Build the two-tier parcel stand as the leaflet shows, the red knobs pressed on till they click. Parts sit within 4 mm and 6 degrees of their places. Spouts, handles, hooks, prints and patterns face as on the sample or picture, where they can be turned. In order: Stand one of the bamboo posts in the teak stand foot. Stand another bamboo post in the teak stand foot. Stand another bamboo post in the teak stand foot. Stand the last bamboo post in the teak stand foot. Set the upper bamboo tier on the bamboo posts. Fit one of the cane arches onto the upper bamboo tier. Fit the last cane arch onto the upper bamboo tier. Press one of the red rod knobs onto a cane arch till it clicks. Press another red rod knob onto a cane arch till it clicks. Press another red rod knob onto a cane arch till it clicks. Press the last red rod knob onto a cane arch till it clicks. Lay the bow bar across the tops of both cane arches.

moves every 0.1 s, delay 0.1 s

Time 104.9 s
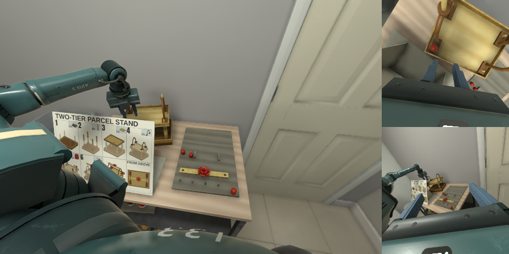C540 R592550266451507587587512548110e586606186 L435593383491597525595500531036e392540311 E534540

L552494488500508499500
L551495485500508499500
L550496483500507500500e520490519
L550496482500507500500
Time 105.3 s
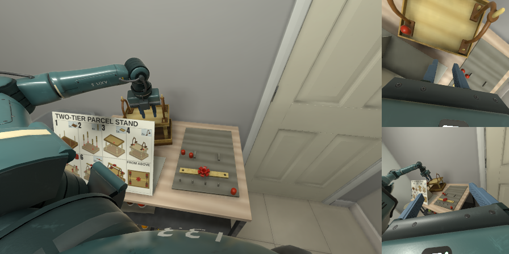C540 R592550266451507587587512548110e586606186 L458591377495597525598500519036e399537320 E534540

L549497480500508500500
L548499477500508500500
L546499475500508499500
L546500474500508499500e528489517
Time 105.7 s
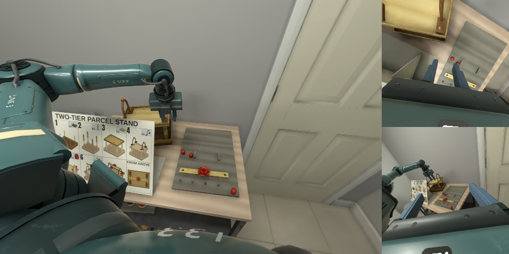C540 R592550266452507587587512548110e586606186 L479589369497596526600501508036e411533330 E534540

L545502473500507500500
L544505472500507500500
L542510470499508499500
L541513470500508499500
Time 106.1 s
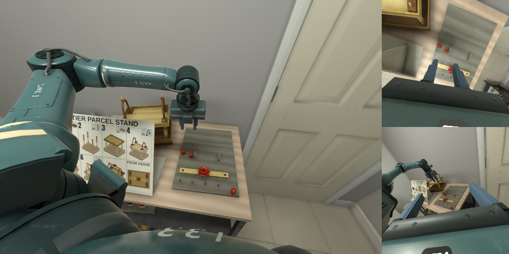C540 R592550266452507587587512548110e586606186 L499590357500596527600501497036e425529337 E534540

L538517469500508500500
L536521468500508500500e541502509
L533524468500508499500
L530527468500508500500
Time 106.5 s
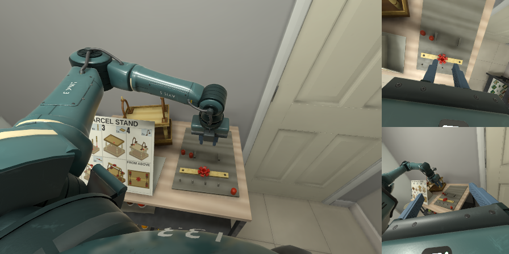C540 R592549266452507587587512548110e586606186 L517597343503596526599501484036e443530343 E534540

L528530468500508500500
L526532469500508500500
L526532469500508499500
L525531470500507499500
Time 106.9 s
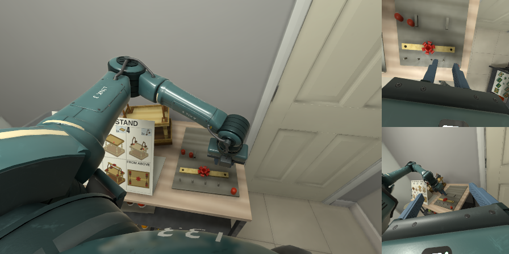C540 R592549266452507587587512548110e586606187 L530610329506596526596501472036e461536344 E534540

L521530475500506500500e532517494
L516527483500505500500e524514494
L510522492e515513495
L505518499
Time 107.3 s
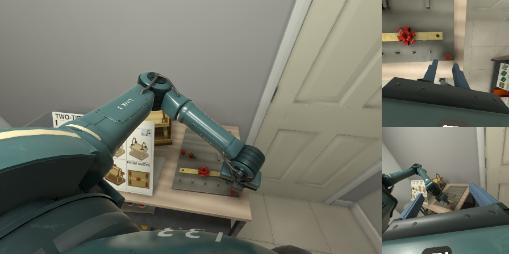C540 R592550266451507587587512548110e586606186 L539624319509596526593501463036e475545342 E534540

L502509502
L500502501
L500500500
hold
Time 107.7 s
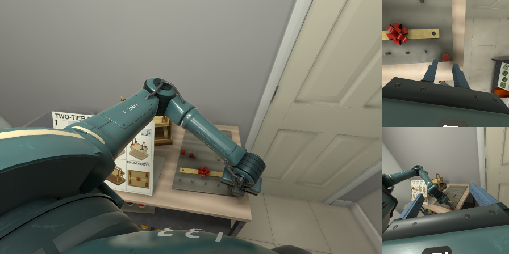C540 R592550266451507587587512548110e586606186 L541629318509596526593501463036e477547341 E534540

hold
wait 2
L501507502
L502515504
L503520505
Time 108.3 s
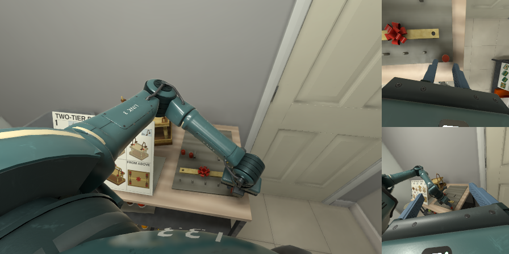C540 R592550266451507587587512548110e586606187 L541631319509596526593501463036e477548341 E534540

L502521505
L502517504
L501512503
L501506502
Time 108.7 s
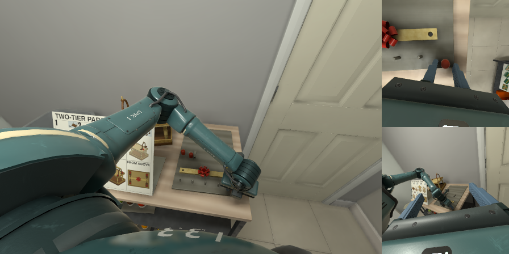C540 R592550266451507587587512548110e586606186 L542639321509596525593501463036e478553340 E534540

hold
hold
L500500499500501500464
hold
hold
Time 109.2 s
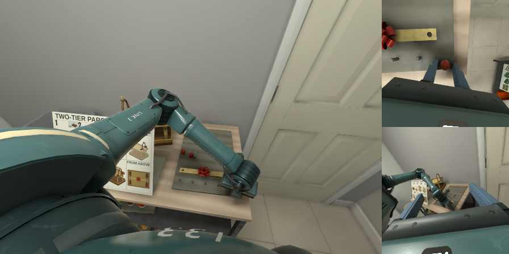C540 R592550266451507587587512548110e586606186 L542640321509596526593501462032e478554340 E534540

hold
hold
hold
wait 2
L500493500
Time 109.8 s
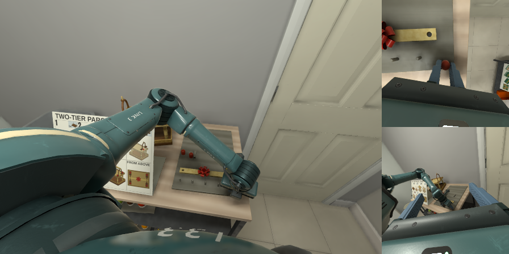C540 R592550266451507587587512548110e586606186 L542640321509596525593501462021e478554340 E534540

L500485501
L499477502e496484504
L497471504499499500500e493479505
L490470516499497500500
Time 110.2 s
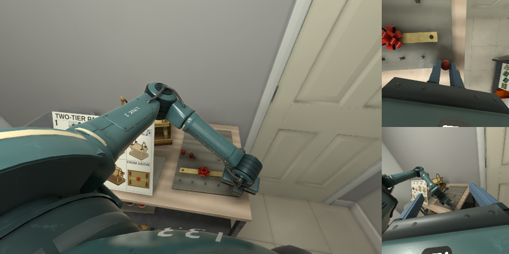C540 R592550266451507587587512548110e586606186 L542632322510596525593501462021e477550341 E534540

L483473529500495500500
L478479538500494500500
L476484541500493500500
L475486542500493500500
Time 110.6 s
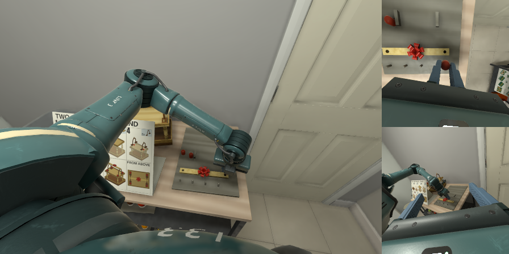C540 R592550266451507587587512548110e586606186 L534621335508596525595500469021e466542344 E534540

L475485542500494500500e467488502
L473485541500494500500e469487499
L471486540501493501500
L469486538501493501500
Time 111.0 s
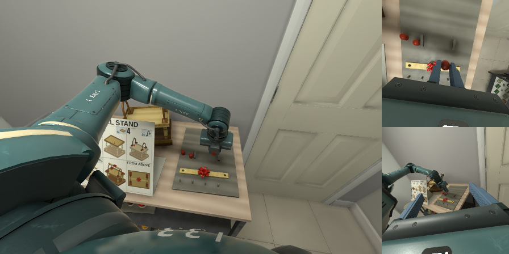C540 R592550266451507587587512548110e585607186 L522615353506596526598500479021e450538344 E534540

L467484536500493500500
L464484534500493500500
L463485531500493500500
L461485529500493500500
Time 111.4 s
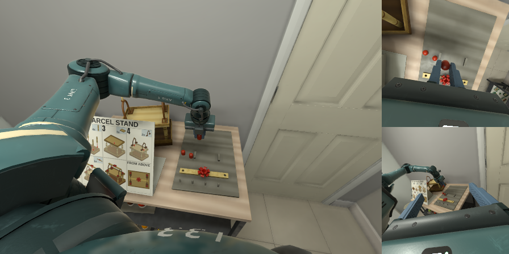C540 R592550266451507587587512548110e585607186 L507609368503596526599500490021e436536342 E534540

L459485527500493501500
L457485525500493501500
L456485523500493500500e472495486
L456485523501493500500
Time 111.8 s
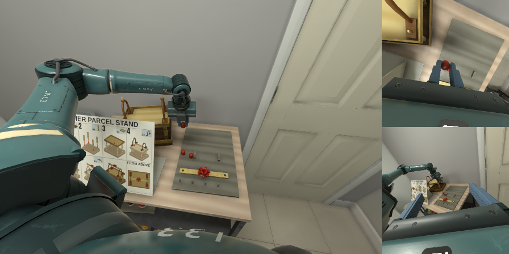C540 R592550266451507587587512548110e585607186 L488602380499597526600500501021e423535337 E534540

L457486522500494500500
L462491519500494501500
L469497516500495501500
L481505510500497500500
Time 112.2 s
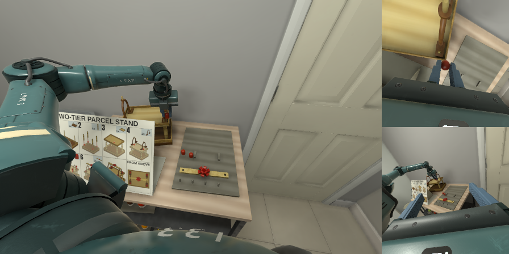C540 R592549266451507587587512548110e586606187 L470596389497597526600500510021e412534331 E534540

L492511504
L498509501
hold
hold
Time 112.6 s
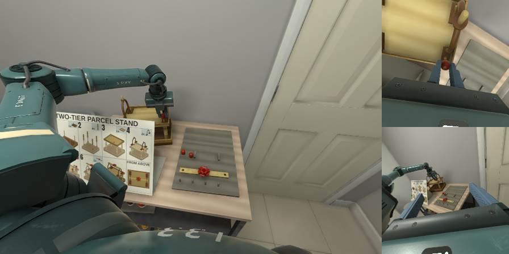C540 R592549266451507587587512548110e586606186 L466599390497597526599500512021e411535330 E534540

hold
L500500500
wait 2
L499503504
L498507508501500501500
L499509507
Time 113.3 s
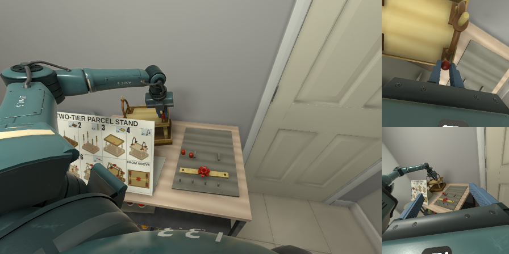C540 R592549266451507587587512548110e586606187 L466600392497597526599500512021e411535330 E534540

L500508504
L500508502
L499508501
L499509500
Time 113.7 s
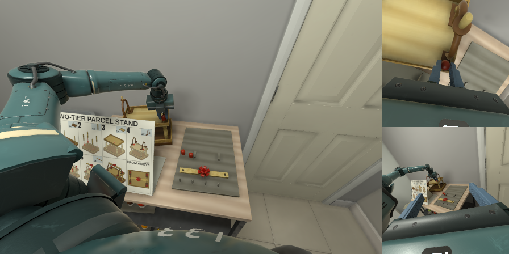C540 R592549266451507587587512548110e586606187 L466604393496596526599501512021e412536331 E534540

L499510500
L500511501
L499513502
L499517502
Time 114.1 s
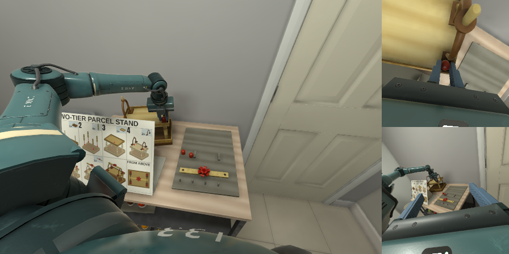C540 R592550266451507587587512548110e586606187 L466606394496596527599501512021e413537332 E534540

L499520503
hold
hold
L499519503498500500500
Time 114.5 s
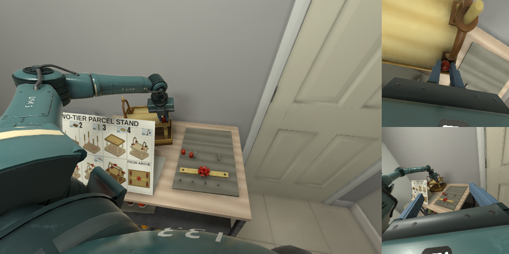C540 R592550266451507587587512548110e586606188 L466607395496596528599501512021e413537333 E534540

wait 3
L499514502
L499509501
L499503500
L500499500
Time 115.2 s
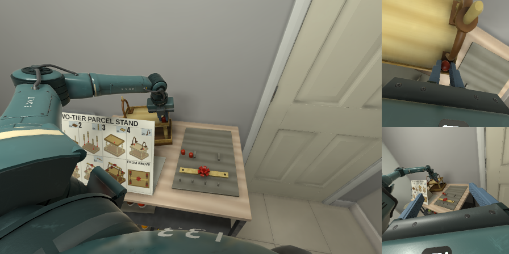C540 R592549266451507587587512548110e586606187 L466607394496596528599501512021e413537332 E534540

L500498500
hold
hold
hold
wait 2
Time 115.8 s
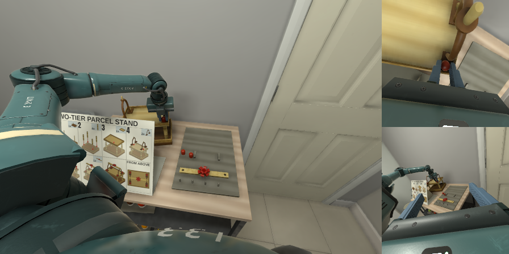C540 R592549266451507587587512548110e586606186 L466607393496596527599501512021e412537331 E534540

L499498500500500500513
Le501495500
hold
hold
L500498498
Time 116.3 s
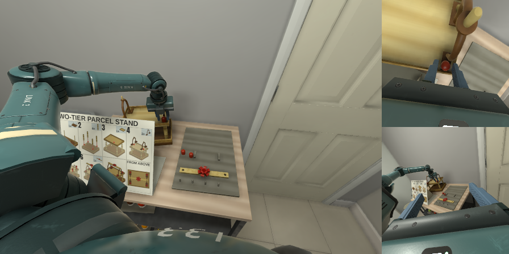C540 R592549266451507587587512548110e586606187 L466606394497596527599500512034e413535331 E534540

L501491496
L501480494
L501470492
L500463491
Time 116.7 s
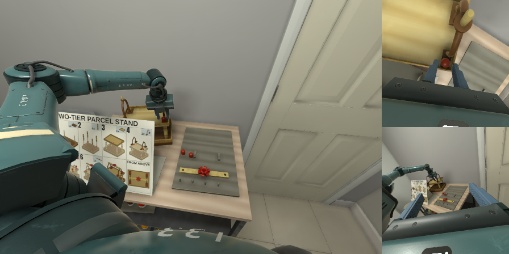C540 R592549266451507587587512548110e586606186 L466601392496596527599501512034e411534330 E534540

L499457491
L498454490
L498453490
L499455491
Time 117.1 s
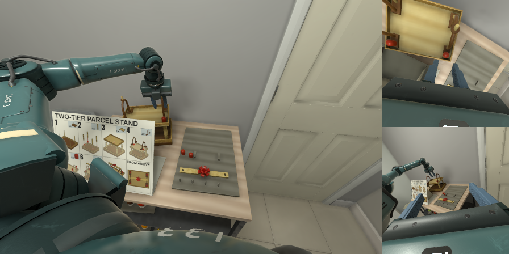C540 R592549266451507587587512548110e586606187 L466583388496596527599500512034e408532327 E534540

L499459492
L499467493
L499477496
L499487498
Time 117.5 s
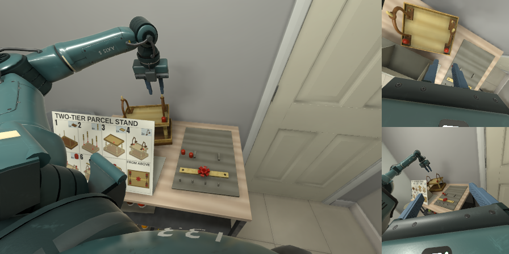C540 R592549266451507587587512548110e586606187 L465565384496596527599500512034e407529327 E534540

hold
L500500500
hold
hold
hold
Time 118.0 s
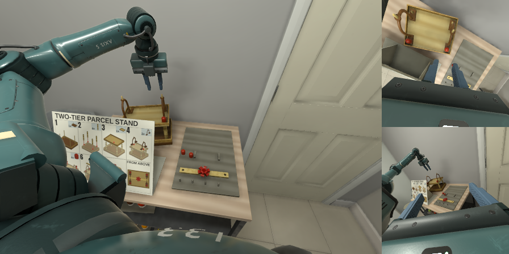C540 R592549266451507587587512548110e586606187 L465561383496596527599501512034e408528327 E534540

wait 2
B499501503
B498506513
B496512527
B493519540
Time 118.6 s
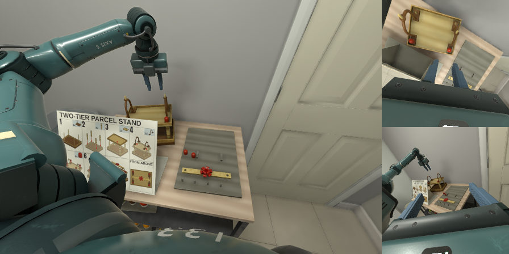C540 R592549266451507587587512548110e586606186 L465561383496596527599501512034e409528328 E534540

B490524551
B488528561
B487530567
B486532571
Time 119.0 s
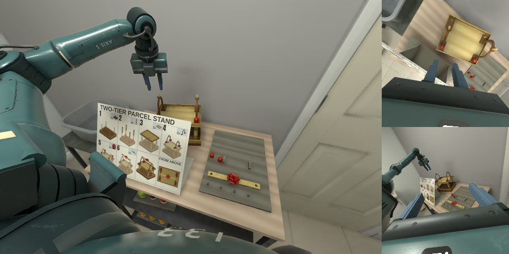C540 R592549266451507587587512548110e587606184 L465561383496596527599501512034e412528329 E534540

B486532572
B487531570
B488529564
B489526557
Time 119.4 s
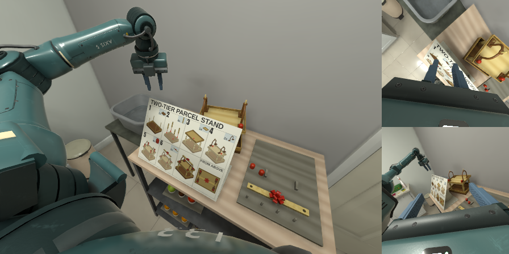C540 R592549266451507587587512548110e587606184 L465561383496596527599500512034e412528328 E534540

B491521547
B493516536
B496510522
B499504510
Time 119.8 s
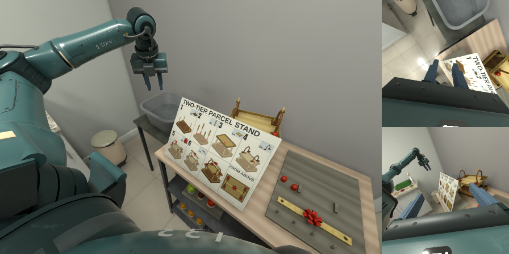C540 R592549266451507587587512548110e587606186 L465561383497596527599500512034e410528327 E534540

B502503508
B505508518
B508515533
B511521547
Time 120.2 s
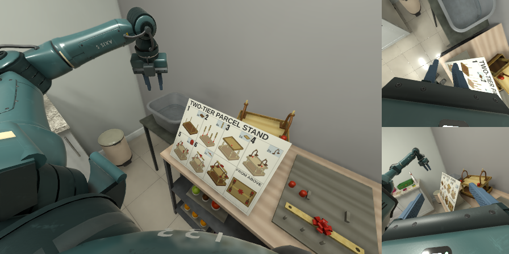C540 R592549266451507587587512548110e585606185 L465561383496596527599501512034e409528328 E534540

B513526557
B515529565
B516531570
B516532572
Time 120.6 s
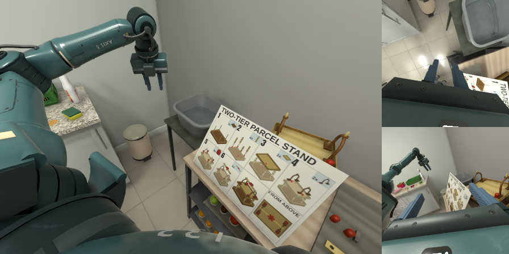C540 R592549266451507587587512548110e586606182 L465561383496596527599501512034e411528328 E534540

B516532571
B515530567
B514527561
B512523552
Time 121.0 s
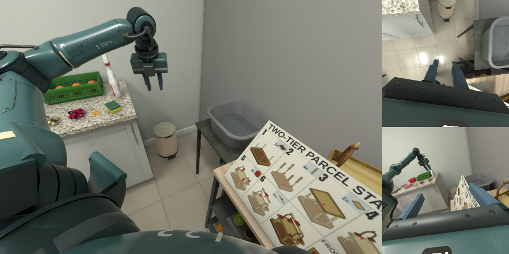C541 R592549266451507587587512548110e586606183 L465561383496596527599500512034e411528327 E534540

B509518541
B506512528
B503506514
hold
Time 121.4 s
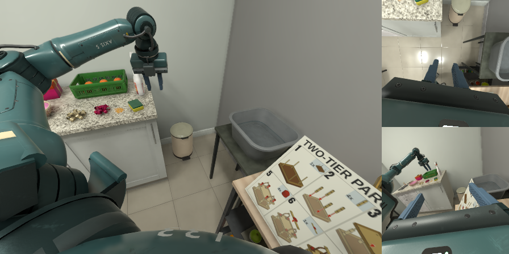C541 R592549266451507587587512548110e586606185 L465561383497596527599500512034e409528327 E534540

hold
hold
hold
hold
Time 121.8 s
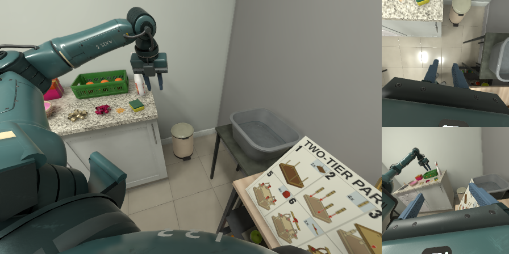C540 R592549266451507587587512548110e586606187 L465561383496596527599501512034e408528327 E534540

E493500
E474499
E446497
E416496
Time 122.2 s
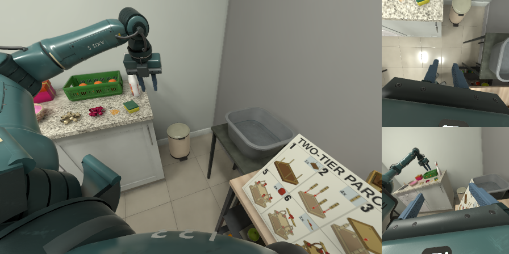C540 R589549271446507584584512553110e589606192 L455561381495596526598501518034e402528321 E531540

E388494
E365494
E350493
E342493
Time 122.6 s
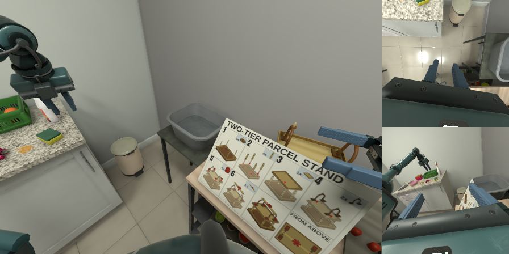C539 R559550308413507548549512586110e596607238 L389562341483596521578501562034e371529263 E502539

E343492
E352493
E369494
E393495
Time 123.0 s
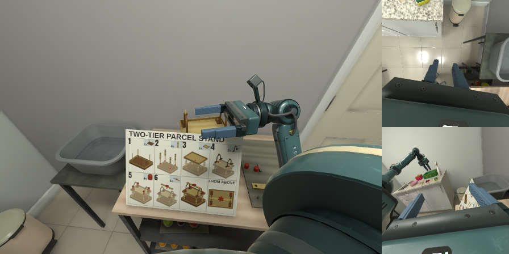C537 R497550328402507483484512598110e570607296 L345562246474596505521501598034e379529174 E463537

E423496
E455498
hold
hold
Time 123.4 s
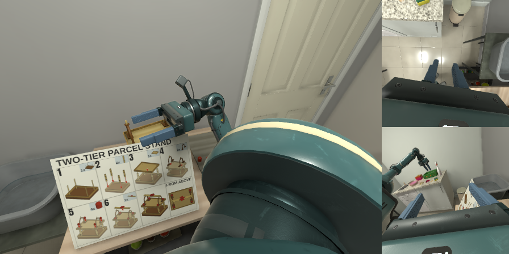C536 R466551321413507452453512587110e545608315 L348563195473596496489501599034e404530138 E444536

hold
hold
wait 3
Re516493504
Re532485509
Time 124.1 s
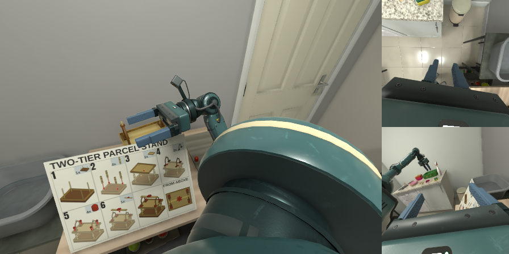C536 R464551321413507451452512587110e544608316 L348563192473596496487501599034e405530136 E444536

R501500500e536481510
R501500501e534479509
Re532477509
Re524481507
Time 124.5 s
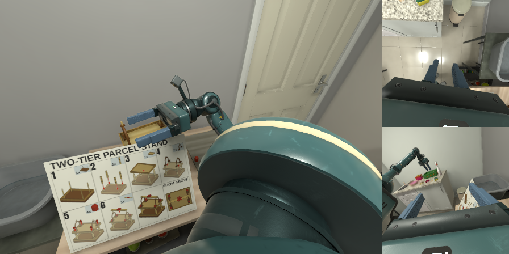C536 R465551321414507450451512587110e558600320 L348563192473596496487501599034e405530136 E444536

hold
R500500500
hold
hold
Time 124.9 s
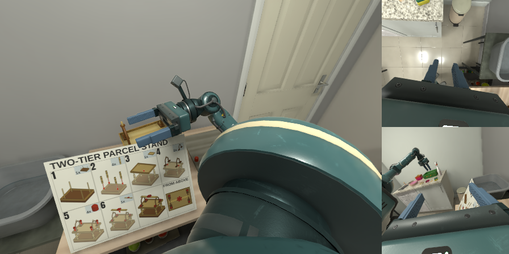C536 R465551321414507450451512587110e564595322 L348563192473596496487501599034e405530136 E444536

R505501505501500498460
R510502512503500495460
R517503519506499491460
R524504526508498488460
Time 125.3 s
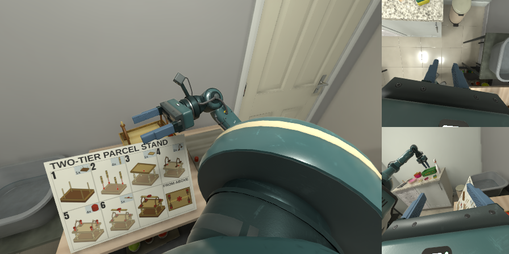C536 R468551324414513451452511587095e565593323 L348563192473596496487501599034e405530136 E444536

R528505531510498486460
R530505533511498485460
R531505533510497485464
R531505533510497485500
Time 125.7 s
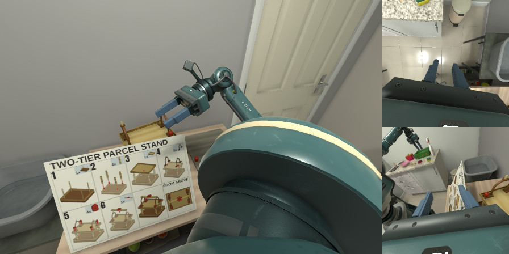C536 R480553338421538452451508587059e569583330 L348563192473596496487501599034e405530136 E444536

R530508533511498485500
R528512531511498485500
R525519527511498485500
R523525523511498484500e510482502
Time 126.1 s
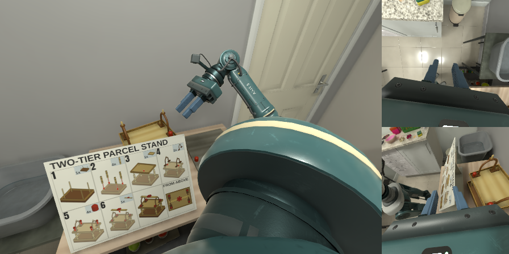C536 R493557352434562458450505586037e571573336 L348563192473596496487501599034e405530136 E444536

R520531520511498484500e514479499
R518535518511498485500e514482497
R516538516511498485500e510489496
R515540514511498485500
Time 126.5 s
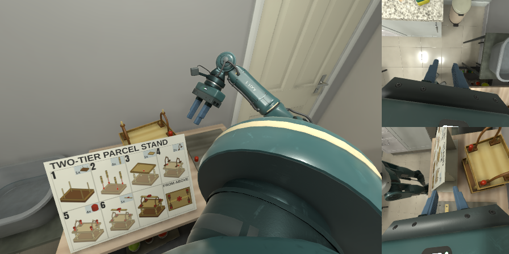C536 R501571361452582468448503586037e576565336 L348563192473596496487501599034e405529136 E444536

R514542513511498485500
R514544512510498485500
R513544512510498485500
R513543512511498485500
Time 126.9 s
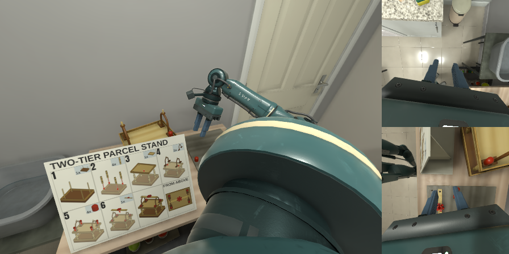C536 R507591367473594481446502584037e578564334 L348563192473596496487501599034e405530136 E444536

R514542512511498485500
R514542512511498485500
R513540512511498485500
R511536511510498486500
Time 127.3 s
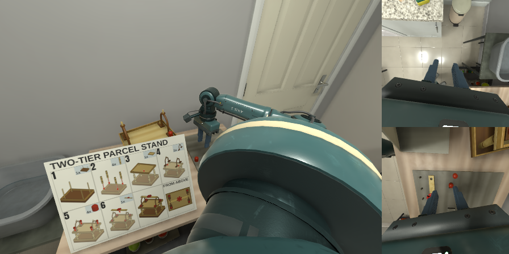C536 R513610373496600497444500583037e579562334 L348563192473596496487501599034e405530136 E444536

R509530508507498490500
R507525506504499494500
R505522504502500497500
R502518502
